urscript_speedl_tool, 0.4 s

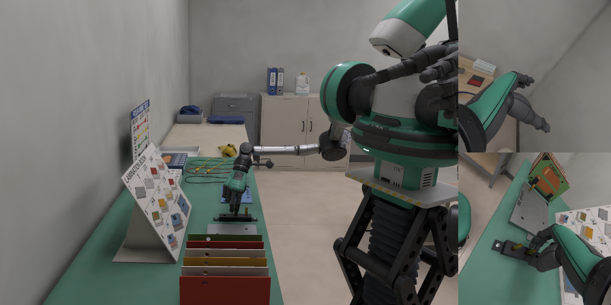R 33 577 1334, -15 99 -2, -22 -6 -97, 17, tips 15 31 124, 23 62 126, 6 63 125, -10 40 66, -21 39 60. L 206 38 484, -93 29 -24, -22 8 97, 96, tips 15 12 123, 21 -106 124, 4 -106 125, -13 -107 122, -28 -104 102. Base. Camera 623, 0 26 96, 100 -2 0

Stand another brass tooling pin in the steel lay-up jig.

speedl(in_tool([0.001, -0.001, 0.009, 0.00, 0.00, 0.00]), a=5) # right
rq_move(249) # right
set_thumb([0.000, 0.013, 0.000]) # right
set_index([0.000, -0.018, 0.000]) # right
set_middle([0.000, -0.016, 0.000]) # right
set_ring([0.000, 0.000, 0.000]) # right
set_little([0.000, 0.000, 0.000]) # right
speedl(in_tool([0.000, 0.000, 0.000, 0.00, 0.00, 0.00]), a=5) # left
rq_move(0) # left
set_thumb([0.000, 0.000, 0.000]) # left
set_index([0.000, 0.000, 0.000]) # left
set_middle([0.000, 0.000, 0.000]) # left
set_ring([0.000, 0.000, 0.000]) # left
set_little([0.000, 0.000, 0.000]) # left
set_base([0.000, 0.000, 0.000])
